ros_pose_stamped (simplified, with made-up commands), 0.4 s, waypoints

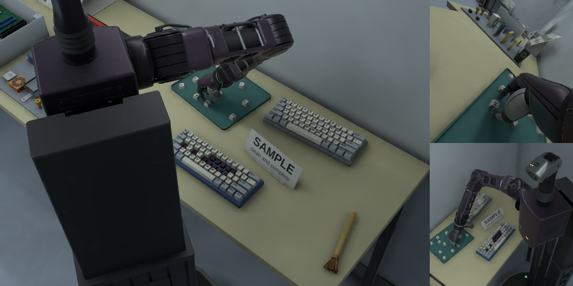R 393 -338 26, 0 0 -100, 84 54 0, 11, tips 13 23 104, 13 56 105, 6 36 62, -8 34 55, -17 32 50. Base. Camera -781 -10 1260, 62 -18 -76, -31 -95 -2
pose: {position: {x: 0.3930, y: -0.3384, z: 0.0259}, orientation: {x: -0.481, y: -0.877, z: 0.000, w: 0.001}}
gripper: {position: 0.0107}
thumb: {thumb_x: 0.0131, thumb_y: 0.0228, thumb_z: 0.1042}
index: {index_x: 0.0131, index_y: 0.0557, index_z: 0.1054}
middle: {middle_x: 0.0056, middle_y: 0.0364, middle_z: 0.0618}
ring: {ring_x: -0.0079, ring_y: 0.0336, ring_z: 0.0552}
little: {little_x: -0.0175, little_y: 0.0325, little_z: 0.0503}
base: {forward: 0.0000, left: 0.0000, turn_left: 0.000}

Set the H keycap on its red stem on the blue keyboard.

pose: {position: {x: 0.3922, y: -0.3377, z: 0.0185}, orientation: {x: -0.481, y: -0.877, z: 0.001, w: 0.000}}
gripper: {position: 0.0109}
thumb: {thumb_x: 0.0133, thumb_y: 0.0234, thumb_z: 0.1042}
index: {index_x: 0.0130, index_y: 0.0549, index_z: 0.1053}
middle: {middle_x: 0.0056, middle_y: 0.0365, middle_z: 0.0619}
ring: {ring_x: -0.0080, ring_y: 0.0335, ring_z: 0.0551}
little: {little_x: -0.0173, little_y: 0.0325, little_z: 0.0504}
base: {forward: -0.0001, left: 0.0000, turn_left: 0.000}
